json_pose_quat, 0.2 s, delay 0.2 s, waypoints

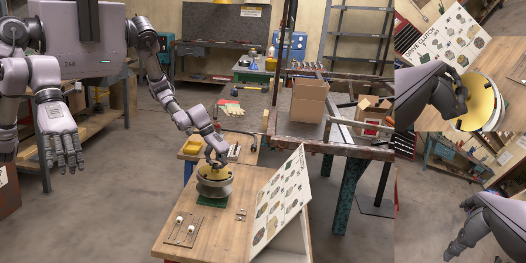R 476 -198 399, 0 0 -100, 100 0 0, 96, tips 15 -12 123, 26 105 124, 5 106 125, -16 106 122, -40 102 103. L 319 404 147, 0 1 -100, -93 -37 0, 6, tips 16 -30 108, 22 -59 109, 5 -44 66, -12 -41 58, -27 -38 53. Base. Camera 1279 -399 778, -75 55 -36, 58 82 4
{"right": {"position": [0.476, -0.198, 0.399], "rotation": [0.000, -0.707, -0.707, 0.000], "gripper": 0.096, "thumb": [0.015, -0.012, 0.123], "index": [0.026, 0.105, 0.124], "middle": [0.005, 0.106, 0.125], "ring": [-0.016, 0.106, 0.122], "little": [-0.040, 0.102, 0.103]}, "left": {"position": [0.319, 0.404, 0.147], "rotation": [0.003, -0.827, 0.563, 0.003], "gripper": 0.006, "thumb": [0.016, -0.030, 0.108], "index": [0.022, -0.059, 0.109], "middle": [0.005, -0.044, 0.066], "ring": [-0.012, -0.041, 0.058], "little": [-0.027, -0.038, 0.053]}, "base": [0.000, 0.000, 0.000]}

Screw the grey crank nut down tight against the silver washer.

{"right": {"rotation": [0.000, -0.707, -0.707, -0.001]}, "left": {"position": [0.321, 0.404, 0.147], "rotation": [-0.001, -0.517, 0.856, 0.000], "gripper": 0.000, "thumb": [0.017, -0.038, 0.105], "index": [0.022, -0.053, 0.106], "middle": [0.005, -0.044, 0.064], "ring": [-0.011, -0.042, 0.057], "little": [-0.027, -0.038, 0.052]}}
